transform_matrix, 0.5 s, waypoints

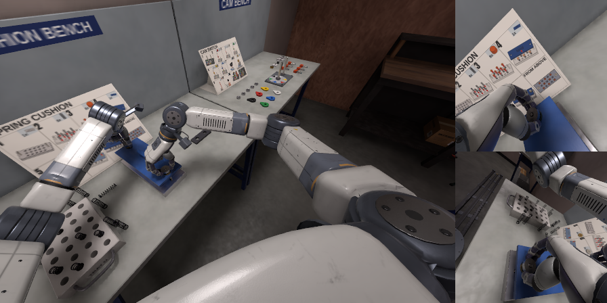R 510 47 110, 0 -1 -100, -12 99 -1, 24, tips 15 28 124, 24 67 125, 6 68 125, -10 40 62, -21 39 56. L 718 175 111, 0 0 -100, -89 -46 0, 25, tips 17 -27 124, 23 -66 124, 6 -67 125, -10 -40 63, -21 -39 56. Base. Camera 119 -33 587, 59 -27 -76, -41 -91 0
right matrix: -0.993 -0.120 -0.002 0.510 -0.120 0.993 -0.007 0.047 0.003 -0.006 -1.000 0.110; gripper: 0.024; thumb: 0.015 0.028 0.124; index: 0.024 0.067 0.125; middle: 0.006 0.068 0.125; ring: -0.010 0.040 0.062; little: -0.021 0.039 0.056
left matrix: 0.457 -0.890 0.002 0.718 -0.890 -0.457 0.003 0.175 -0.002 -0.003 -1.000 0.111; gripper: 0.025; thumb: 0.017 -0.027 0.124; index: 0.023 -0.066 0.124; middle: 0.006 -0.067 0.125; ring: -0.010 -0.040 0.063; little: -0.021 -0.039 0.056
base: 0.000 0.000 0.000

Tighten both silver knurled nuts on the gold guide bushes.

right matrix: -0.633 0.774 -0.003 0.511 0.774 0.633 -0.001 0.048 0.001 -0.003 -1.000 0.110; gripper: 0.010; thumb: 0.016 0.043 0.120; index: 0.023 0.059 0.123; middle: 0.006 0.059 0.122; ring: -0.010 0.041 0.058; little: -0.021 0.040 0.053
left matrix: -0.515 -0.857 -0.008 0.719 -0.857 0.515 0.003 0.176 0.002 0.008 -1.000 0.111; gripper: 0.010; thumb: 0.015 -0.041 0.120; index: 0.023 -0.062 0.123; middle: 0.006 -0.060 0.122; ring: -0.010 -0.040 0.058; little: -0.021 -0.040 0.052
